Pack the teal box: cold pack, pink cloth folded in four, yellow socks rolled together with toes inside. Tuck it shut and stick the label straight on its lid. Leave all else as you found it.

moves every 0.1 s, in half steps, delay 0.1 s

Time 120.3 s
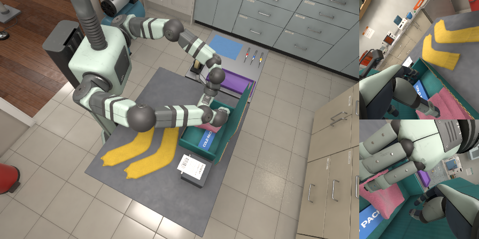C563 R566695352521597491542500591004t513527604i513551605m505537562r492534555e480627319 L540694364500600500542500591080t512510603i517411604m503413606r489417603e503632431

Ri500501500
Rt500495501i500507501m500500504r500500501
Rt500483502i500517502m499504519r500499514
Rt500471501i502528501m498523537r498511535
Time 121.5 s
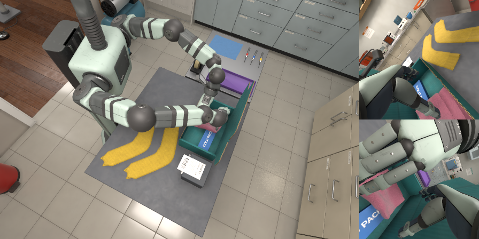C563 R566695352521597491542500591081t512489603i518589604m503589605r489589602e480627319 L540694364500600500542500591080t512510603i517411604m503411605r489410602e503632431

R462474498t500512501i500491501m500491500r500489500 L479476537t500492501i500512501m500509500r500508500
R440464498500502500500t500511500i500490500m500489500r500489500 L473466563499496498500t500490501i501511500m500510500r500510500
R430464501501506502500t500511500i500490500m500489500r500489500 L476464588499490498500t500489500i501510500m500511500r500511500
R435478509503512505500t500506500i500490500m500489500r500490500 L497478610498482501500t500489500i500505500m500511500r500511500
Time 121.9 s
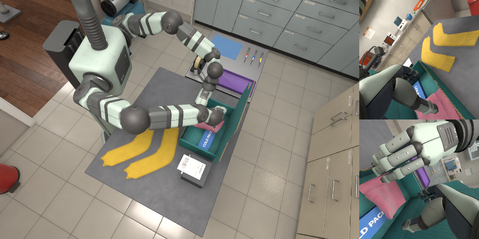C563 R559690351521597491542500591065t513502605i518579606m503580605r489578602e474622315 L537690371500600500541500591068t513502604i517424605m503420605r489419602e500621434

R449494518506514508500t500506500i500496500m500495500r500495500 L519498621500476503500t500490500i500505500m500505500r500510500
R464510525505516511500i500496500m500495500r500497500 L537512623501472502500t500495500m500505500r500504500
R471516525505518511500i500500499m500499500 L543518621500470500500i500502500m500501500r500503500
R470518526507520510500t500507500i500496500m500498500 L542520622500470500500t500493500i500505500m500503500
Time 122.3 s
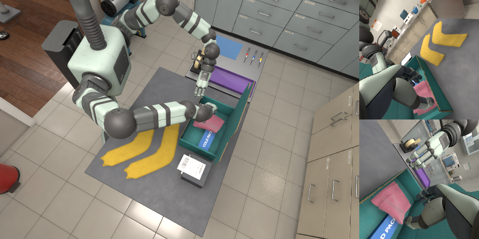C563 R547689354515599492551499586048t513510604i518571606m503571605r489570602e467619310 L540688395500600500525500597048t513491605i518431605m503429605r489431602e496610445

R467516526507520510500t500501500i500498500m500498500r500499500 L539518622500470500500t500499500i500501500
R467514526506518508500t500504500i500496500e501512492 L540518619502470499500t500495500i500503500m500502500
R468516525506518508500t500497500i500499500e503512493 L542518619502470499500t500502500i500498500
R473518524506518508500 L541520613501472502500
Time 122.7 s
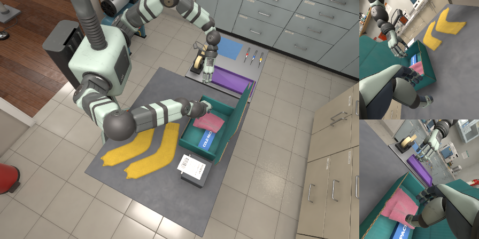C563 R541692360507600495563499578042t513514604i517567605m503568605r489568602e466620308 L550692420500600500503500600042t513487605i518434605m503432605r490432602e498610457

R474516523506516508500i500501500 L536518604500474500500
R478510518505512507500 L528512581500480500500
R484506511503508505500 L517506552502486499500
L506502523
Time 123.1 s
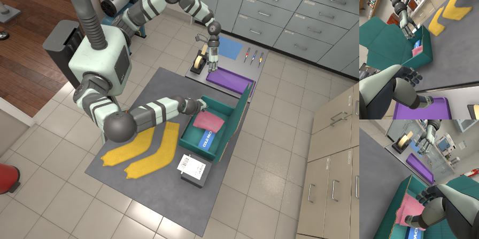C563 R536696364501600499571500570044t512511604i517567605m503568605r489568602e466620307 L558696442500600499485501599044t512489605i518432605m503432605r490432602e500613469

L501498504
hold
hold
hold
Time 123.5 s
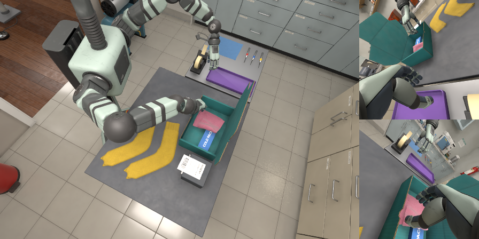C563 R535696365500600500573500569044t512511604i517568605m503568605r489568602e466621307 L559697445500600500482500598044t512489605i518432605m503432605r490432602e500614471

hold
R497500500 L498498497
R498500497 L499498496
hold
hold
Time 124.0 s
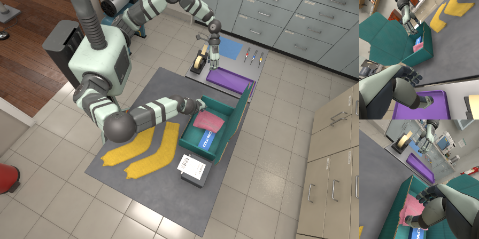C563 R535697365500600500572500569044t512511604i517568605m503568605r489568602e466621307 L559696444500600500482500598044t512489605i518432605m503432605r490432602e500614470

hold
B498498498
B493492492
B485482482
R493496493502502499500 B476473471
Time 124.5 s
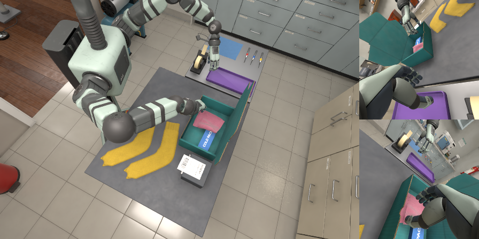C563 R534697363500600499573501568044t512511604i517568605m503568605r489568602e464621306 L559697443500600500483500599044t512489605i518432605m503432605r490432602e499614469

B468465462
L489492491 B462458456
B458454452
B457453450
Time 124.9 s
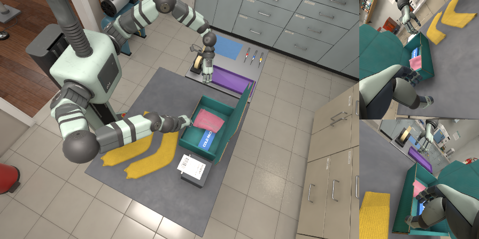C563 R513696339500600500580500560044t512511604i517568605m503568605r489568602e437621289 L546696415500600500493500600044t512489605i518432605m503432605r490432602e490613447

B457453450
B460456453
B463459456
B469466463
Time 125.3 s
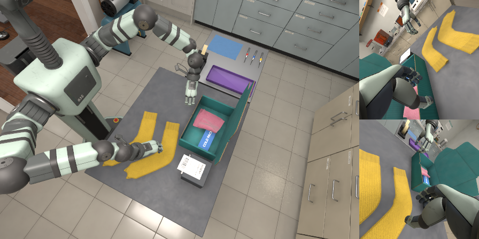C563 R479696309500600500588500547044t512511604i517568605m503568605r489568602e398621271 L523696379500600500508500600044t512489605i518432605m503432605r490432602e473614420

B476473472
B485483482
B494492492
hold
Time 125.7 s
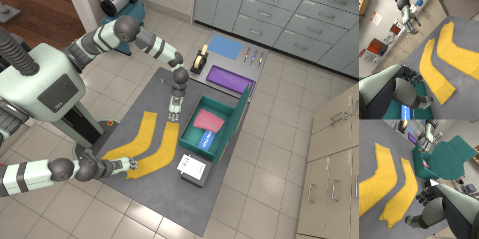C563 R456696293501600500592499539044t512511604i517568605m503568605r489568602e373621263 L506696360501600501517499599044t512489605i518432605m503432605r490432602e461614405

hold
hold
hold
hold
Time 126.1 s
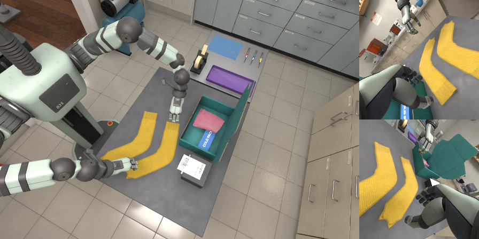C563 R458697294500600500592500539044t512511604i517568605m503568605r489568602e373621263 L508697360500600500517500599044t512489605i518432605m503432605r490432602e461614405

hold
hold
hold
hold
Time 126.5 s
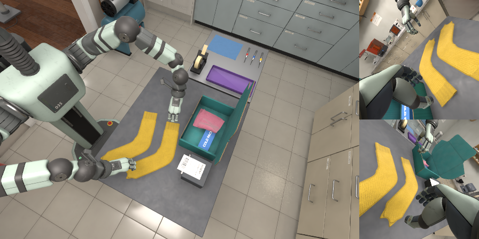C563 R457696293500600500592500539044t512511604i517568605m503568605r489568602e372621263 L507696359500600500517500599044t512489605i518432605m503432605r490432602e460614405

hold
R496512501 L496512501
R498530501 L498530501
R498556501 L500556500
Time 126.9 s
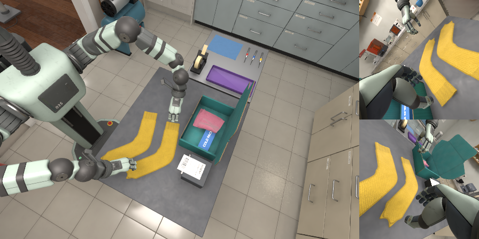C563 R457697293500600500592500539044t512511604i517568605m503568605r489568602e373621263 L507697360500600500517500599044t512489605i518432605m503432605r490432602e461614404

R501574502 L500574500
R500582503 L498582501
R498580501 L498580501500502500500
R497568502 L498568501
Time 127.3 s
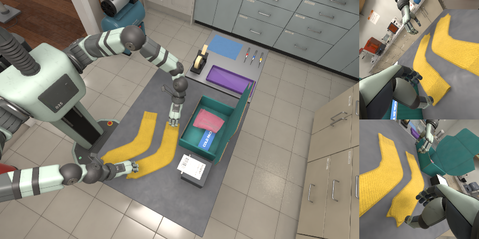C563 R457712293500600500592500539044t512511604i517568605m503568605r489568602e377628262 L507712359500600500517500599044t512489605i518432605m503432605r490432602e465622402

R497552502 L497550502
R497542502 L497538502
R497534500e513530498 L497530502
R498518501e505520497 L498516501
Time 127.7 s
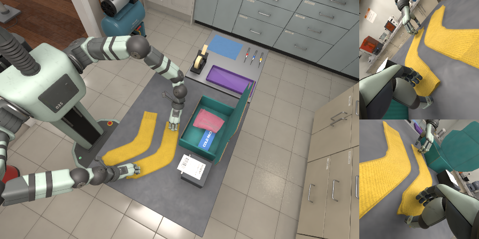C563 R457724294500600500592500539044t512511604i517568605m503568605r489568602e381635261 L507724360500600500518500598044t512489605i518432605m503432605r490432602e468631401

R498506501 L498504501
R497504500
Rt500502500i500499500m500499500r500498500 Lt500498500i500502500m500501500r500502500
Rt500505500i500495500m500495500r500495500 Lt500495500i500505500m500504500r500505500
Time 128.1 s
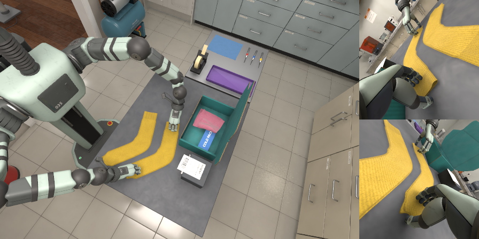C563 R457726294501600500592499539043t512511604i517567605m503567605r489568602e381637260 L507725359500600500518500598044t512489605i518432605m503433605r490432602e469633401

Rr500495500 Lr500505500
Rt500505500i500495500r500495500 Lt500495500i500505500m500504501r500505500
Rt500504500i500495500m500496500r500495500 Lt500496500i500504500m500504501r500506500
Rt500504500m500496500r500495500 Lt500496500i500504500m500504500r500506500
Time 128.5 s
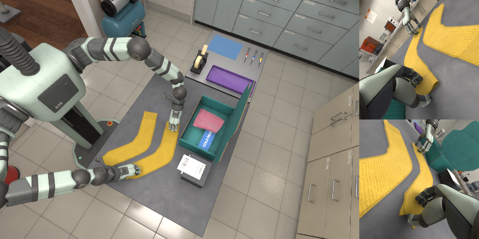C563 R457726294501600500592499539035t513516605i517563605m503563605r489563602e381637260 L507725359500600499518501598036t513484605i518436605m503436605r490437602e469633401

Rt500504500i500496500m500496500r500495500 Lt500496500i500504500m500505500r500506500
Rt500504500i500496500m500496500r500495500 Lt500496500i500504500m500505500r500506500
Rt500504500i500496500m500496500r500495500 Lt500496500i500504500r500506500
Rt500505500i500496500m500496500r500495500 Lt500495500i500504500m500504500r500506500
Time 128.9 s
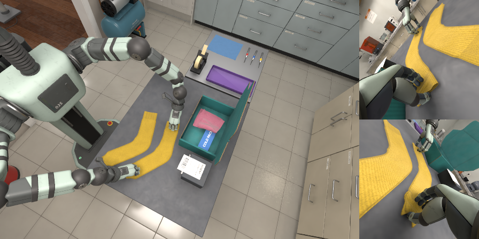C563 R457726294501600500592499539026t513520605i517559605m503559605r489557602e381637260 L507725359500600499518501598027t513480605i518440605m503441605r490444602e469633401

Rt500505500i500496500m500496500r500495500 Lt500495500i500504500m500504500r500506500
Rt500504500i500496500m500496500r500494500 Lt500495500i500504500m500504500r500506500
Rt500505500i500496500m500496500r500494500 Lt500495500i500504500m500504500r500506500
Rt500505500i500496500m500496500r500494500 Lt500495500i500504500m500504500r500506499
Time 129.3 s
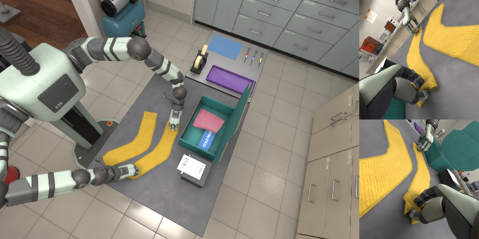C563 R457726294501600500592499539017t513525605i517555605m503555605r489551602e381637260 L507725359500600499518501598017t513474605i518444605m503445605r489452603e469633401

Rt500505500i500496500m500496500r500494500 Lt500495500i500504500m500504500r500506499
Rt500505500i500496500m500496500r500494500 Lt500495500i500504500m500504500r500506500
Rt500505500i500495500m500496500r500494500 Lt500495500i500504500m500504500
Rt500505500i500495500m500495500r500495499 Lt500494499i500504500m500505500r500503500
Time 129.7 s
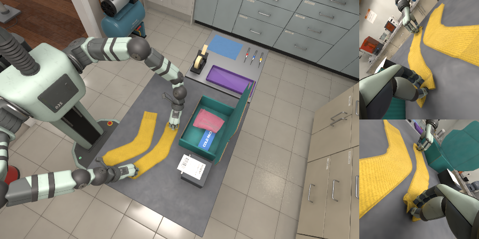C563 R457726294501600500592499539007t513531605i517551605m503551605r489543603e382637261 L507725359500600499518501598007t513469605i518449605m503449605r489459602e469633401

Rt500506500i500495500m500495500 Lt500494500i500505500m500505500
Rt499507499i500494500m500495500 Lt500494500i500505500m500505500
Rt499508499i500493500m500494500 Lt500493499i500506500m500506500
Rt500506499i500492498m500499499 Li500507499m500506499
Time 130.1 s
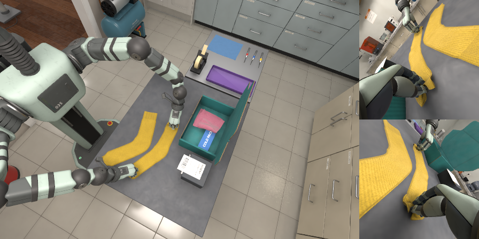C563 R457726294501600500592499539001t513534606i517547606m503548606r489539602e382637261 L507725359500600499518501598001t513465606i518452606m503452606r489462602e469633401

Rt500507498i500494498m500497499 Li500508498m500501499
Rt501517495i500490497m500494498 Lt500487496m500504498
Rt502523492i499487495m500492498 Lt501480493i499510496m501505497
Rt502525490i498486494m500492497 Lt502475491i498513495m501507497
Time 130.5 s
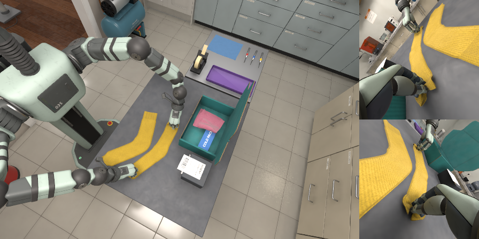C563 R457726294501600500592499539000t513533606i518544606m503546606r489538602e382637261 L507725359500600499518501598000t513466606i518454607m503454606r489462602e469632401

Rm501493497
hold
Li499514494
hold
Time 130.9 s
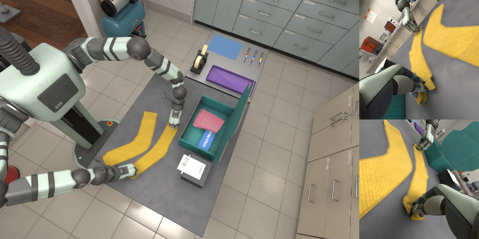C563 R457726294501600500592499539000t511535606i516545606m503545606r489538602e382637261 L507725359500600499518500598000t513464605i517453607m503454606r489462602e469633401

R496502498 L500504503
R498488501 L499490498
R502470503 L499472496
R506456505 L497458492
R505454504 L494458495
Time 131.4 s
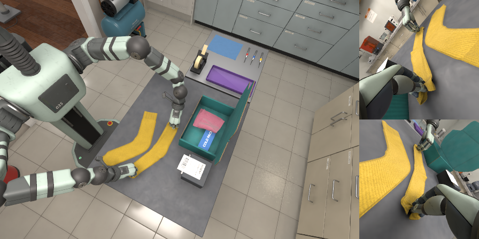C563 R458722294500600500592500539000t511535606i516545606m504545606r489538602e381635261 L508722358500600500518500598000t513463605i518452607m503454606r489462602e468631401

R501470504 L493472497
R500488503
hold
hold
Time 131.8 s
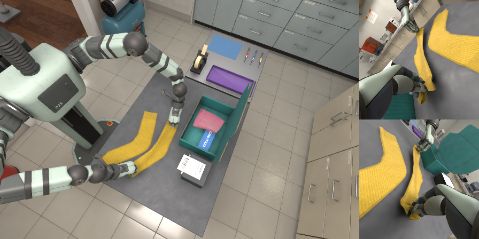C563 R459717295500600500592500539000t511535606i516545606m504545606r489538602e381631262 L507717358500600500518500598000t513463605i518452607m503454606r489462602e467626400

hold
hold
hold
hold
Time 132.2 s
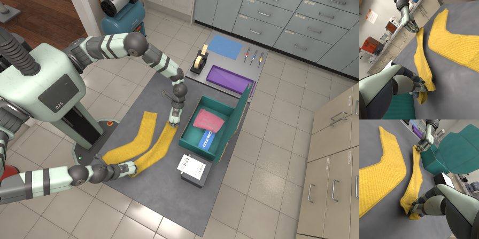C563 R459717294500600500592500539000t511535606i516545606m504545606r489538602e381631262 L507717358500600500518500598000t513463605i518452607m503454606r489462602e467627400

hold
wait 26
R490486507 L486486500
R480476517 L469476505
R460478526 L447476515499498498500
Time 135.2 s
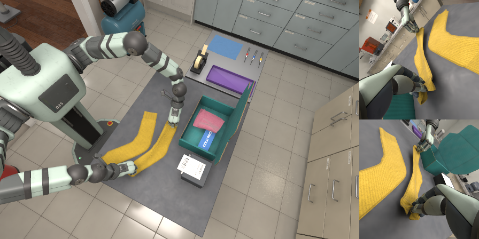C563 R458716295500600500592500539000t511535606i516545606m504545606r489538602e380631262 L506716358500600500518500598000t513463605i518452607m503454606r489462602e466625400

R439488531500498500500 L431486527
R426498535 L421496534500498500500
R426506535500498500500e467504484 L422506535501498502500
R433514533500498500500 L431514534
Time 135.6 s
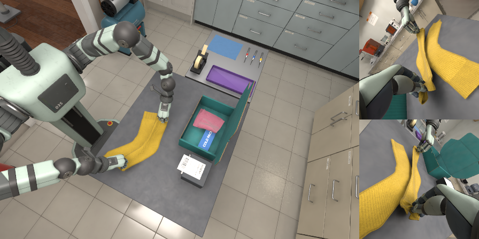C563 R445714302500600500592500540000t511535606i516545606m504545606r489538602e374627260 L491714363501600500517500599000t513463605i518452607m503454606r489462602e460615399

R439520528 L442520529500498500500
R448526524 L453526523
R453530523 L461530520
R461530520 L465530517
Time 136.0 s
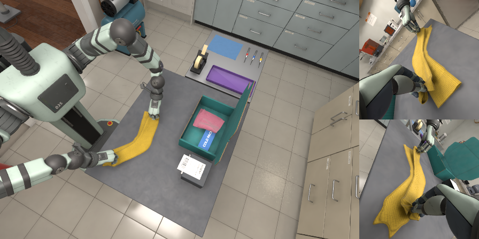C563 R433719308500600500591500541000t511535606i516545606m504545606r489538602e369630257 L480719369501600500515500599000t513463605i518452607m503454606r489462602e458612398

R467526516t503523491 L473524514t502478492
R480514509t503514495i501492497m500498498r500505501 L484514509t501487496i500509497m500503498r500495501
Rt502498498i502506500m500507499r500511501 Lt500504499i500497499m500494499r499487501
Rt502489499i501512499m500510499r499519501 Lt500512500i500490499m500490499r499481500
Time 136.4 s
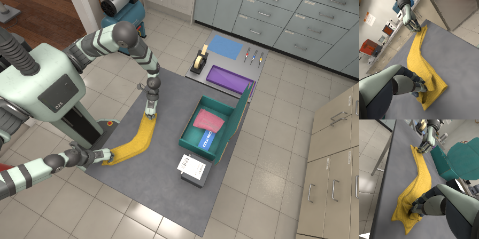C563 R428723310500600500591500541000t512535606i517545606m503545606r489541602e368633256 L475723371500600500516500599000t513463605i518452607m503453606r489459603e459614398

Rt501484499i500514500m500512500r500513500 Lt500515499i499489499m500489500r500486499
Rt500485499i500510499m500509500r501507499 Lt499516499i500491499m500492500r501492499
Rt500492500r501505499 Lt499509499i500497500r501496500
Rt500498500i500500499m500502500 Lm500499500
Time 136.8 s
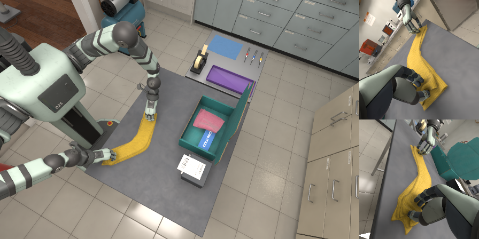C563 R428723310500600500591500541025t513521604i517559605m503558605r489555602e368633256 L475723371500600500516500599024t513478604i518441605m503442605r489443602e459614398

R498496501 L498496501t500501500
R500480500 L496482501
R502460496t500498500i500502500m500502500r500502500 L493462500t500502501i500498500m500499500r500498500
R497440482500498500500t500494500i500506500m500505500r500506500 L484442492500506500500t500505500i500495500m500495500r500494500
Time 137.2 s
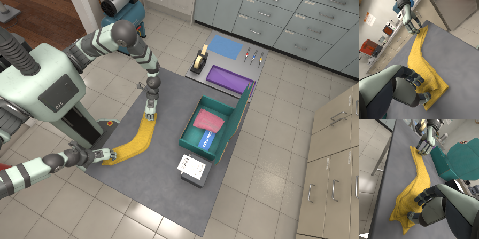C563 R428721310500600500591500541026t513520604i517558605m503559605r490559602e368632256 L475721371500600500516500599027t512481604i518441606m503441605r489441602e458613398

R491428462500496500500t500493500i500507500m500506500r500507500 L471436476500514500500t500508500i500492500m500492500r500491500
R481436435500492500500e408492487 L453456450502524499500i500493500m500493500
R472450415500490500500e395516483 L439482428502534499500
R467458404500490500500 L432496413502540499500
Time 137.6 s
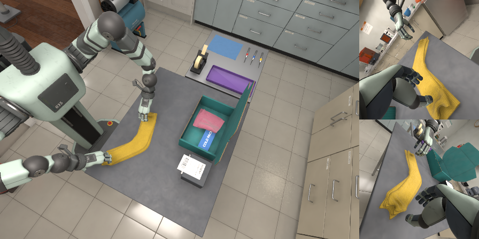C563 R426707300500600500590500545039t513514604i517565605m503565605r490566602e354627256 L468711364501600500528499596042t512488604i518433606m503433605r489433602e450604395

R467460404500490500500 L433502415500540500500
R468458405498488501500 L434502417500540500500
R467456408498488501500 L433504418500540500500e473512448
R470458411498490501500 L434504420500540500500e481512462
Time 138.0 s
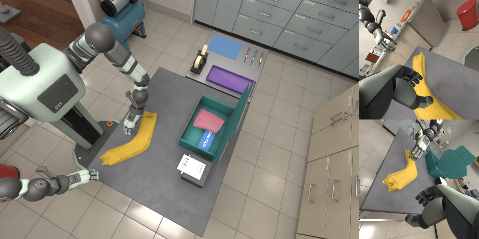C563 R419699279500600500586499552040t513513604i517566605m503565605r490566602e334632254 L454711345502600501555498583043t512489604i518432606m503433605r489432602e443605382

R471460413498490501500 L434504420500540500500e492514474
R476468431498492501500 L434504420502540499500e502518482
R482478454500494500500 L434502420502540499500e507524478
R491488480 L436502423500538500500e505530472
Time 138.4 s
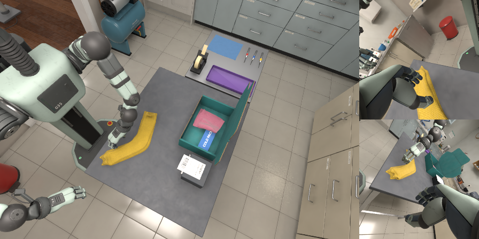C563 R413691262500600500582499557040t513513604i517566605m503565605r490566602e328634255 L439712328503600502577497563043t512489604i518432606m503433605r489432602e440608375

R497494495 L438502426499536498500e507536468
R500498503498500501500 L451502441499530498500e506534474
L466500458500520500500e506528481
L482500481500510500500
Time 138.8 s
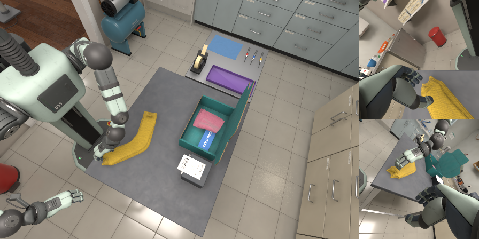C563 R412690260500600500582499558040t513513604i517566605m503565605r490566602e327634255 L428713313504600502590496543043t512489604i518432606m503433605r489432602e441614370

hold
L500498503
hold
L500502503
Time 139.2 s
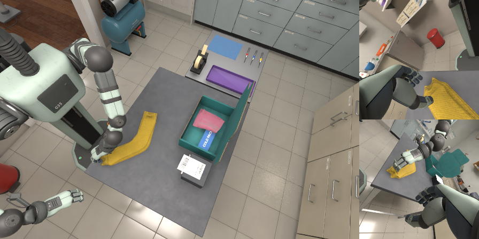C563 R412690261500600500582500558040t513513604i517566605m503565605r490566602e327634255 L427713311504600502591496541043t512489604i518432606m503433605r489432602e441616368

L500514503
L499528506e514522495
L499540508e521532495
L499548508e519536492
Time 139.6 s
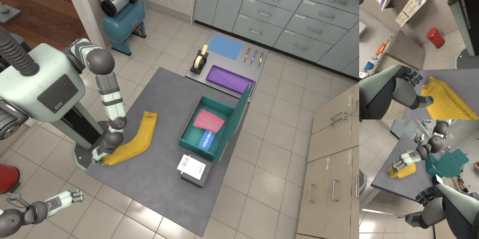C563 R412690260500600500582500558040t513513604i517566605m503565605r490566602e327634255 L427717311504600502591496541043t512489604i518432606m503433605r489432602e442618368

L499544506
L500534503t500498500i500502500m500502500r500502500
L500518503t501495500m500501500
L502506503t501490499i500505499m500503499r500506500
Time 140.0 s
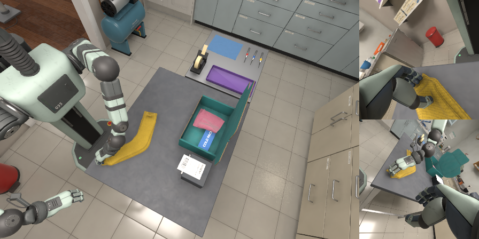C563 R412690260500600500582500558040t513513604i517566605m503565605r490566602e327634255 L426725312503600502591496541042t512488604i518433605m503434605r489433602e445624366

L503504505t501484497i499508499m500504499r500506500
L505504507t501483497i500510499m500506499
Lt501486497i500509499m500505499r500504500
L503502505t501490498i500508499m500505500r500505500
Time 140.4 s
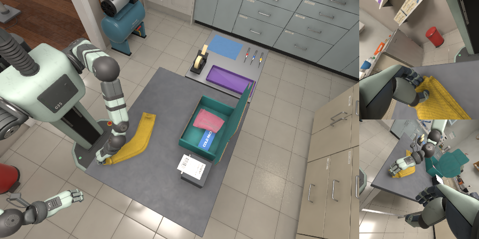C563 R412690261500600500582500558040t513513604i517566605m503565605r490566602e327634255 L427725312503600502591496541020t513472602i517441605m503439604r490439602e445625366

L503502505i500507499m500505500r500505500
L506502505t500495499i500506499m500505500r500505500
Lt500495498i500505499m500505499r500504500
L503500505t500494498i500505499m500504499r500504500
